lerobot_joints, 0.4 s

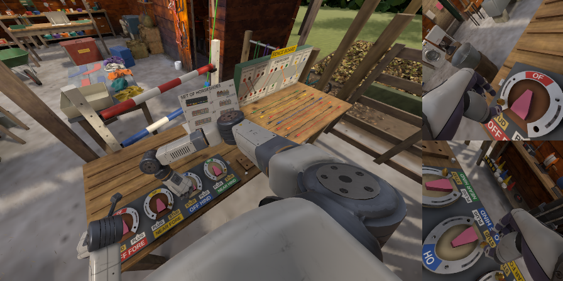R joints 68 18 -99 87 92 -102 -139, 394 -90 944, 0 0 -100, -84 -54 0, 11, tips 14 29 124, 15 65 125, 7 44 74, -10 40 66, -22 39 59. L joints -8 6 -18 122 -34 -103 69, 391 238 936, 0 0 -100, -48 -88 0, 11, tips 15 -28 124, 15 -65 126, 6 -43 74, -10 -40 66, -21 -39 60. Torso joints 864. Base. Camera 115 -43 1574, 55 -37 -75, -56 -83 0
{"right_j1.pos": 67.5, "right_j2.pos": 17.6, "right_j3.pos": -99.3, "right_j4.pos": 87.2, "right_j5.pos": 92.5, "right_j6.pos": -102.1, "right_j7.pos": -139.4, "right_grip.pos": 11, "right_thumb_x.pos": 14.4, "right_thumb_y.pos": 28.8, "right_thumb_z.pos": 124.0, "right_index_x.pos": 15.2, "right_index_y.pos": 64.9, "right_index_z.pos": 125.4, "right_middle_x.pos": 6.5, "right_middle_y.pos": 43.9, "right_middle_z.pos": 74.1, "right_ring_x.pos": -9.7, "right_ring_y.pos": 40.0, "right_ring_z.pos": 65.7, "right_little_x.pos": -21.7, "right_little_y.pos": 39.1, "right_little_z.pos": 59.1, "left_j1.pos": -7.9, "left_j2.pos": 5.8, "left_j3.pos": -17.6, "left_j4.pos": 122.0, "left_j5.pos": -34.1, "left_j6.pos": -103.0, "left_j7.pos": 69.1, "left_grip.pos": 11, "left_thumb_x.pos": 15.3, "left_thumb_y.pos": -28.4, "left_thumb_z.pos": 124.3, "left_index_x.pos": 15.3, "left_index_y.pos": -65.0, "left_index_z.pos": 125.9, "left_middle_x.pos": 6.3, "left_middle_y.pos": -43.3, "left_middle_z.pos": 74.0, "left_ring_x.pos": -9.6, "left_ring_y.pos": -39.9, "left_ring_z.pos": 66.0, "left_little_x.pos": -21.4, "left_little_y.pos": -39.4, "left_little_z.pos": 59.7, "t1.pos": 864.4, "forward.pos": 0.0, "left.pos": 0.0, "turn_left.pos": 0.0}

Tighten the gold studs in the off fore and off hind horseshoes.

{"right_j1.pos": 71.0, "right_j2.pos": 14.3, "right_j3.pos": -105.9, "right_j4.pos": 87.3, "right_j5.pos": 92.0, "right_j6.pos": -100.4, "right_j7.pos": -146.5, "right_grip.pos": 11, "right_thumb_x.pos": 14.8, "right_thumb_y.pos": 28.3, "right_thumb_z.pos": 123.8, "right_index_x.pos": 15.5, "right_index_y.pos": 64.4, "right_index_z.pos": 125.3, "right_middle_x.pos": 6.5, "right_middle_y.pos": 43.4, "right_middle_z.pos": 73.6, "right_ring_x.pos": -9.8, "right_ring_y.pos": 40.3, "right_ring_z.pos": 65.0, "right_little_x.pos": -21.6, "right_little_y.pos": 39.1, "right_little_z.pos": 59.2, "left_j1.pos": -8.0, "left_j2.pos": 5.8, "left_j3.pos": -17.5, "left_j4.pos": 122.0, "left_j5.pos": -34.0, "left_j6.pos": -102.7, "left_j7.pos": 69.3, "left_grip.pos": 11, "left_thumb_x.pos": 15.0, "left_thumb_y.pos": -28.3, "left_thumb_z.pos": 124.4, "left_index_x.pos": 15.1, "left_index_y.pos": -64.8, "left_index_z.pos": 125.9, "left_middle_x.pos": 6.2, "left_middle_y.pos": -43.3, "left_middle_z.pos": 74.2, "left_ring_x.pos": -9.7, "left_ring_y.pos": -39.9, "left_ring_z.pos": 66.0, "left_little_x.pos": -20.7, "left_little_y.pos": -39.5, "left_little_z.pos": 59.1, "t1.pos": 863.9, "forward.pos": 0.0, "left.pos": 0.2, "turn_left.pos": 0.0}
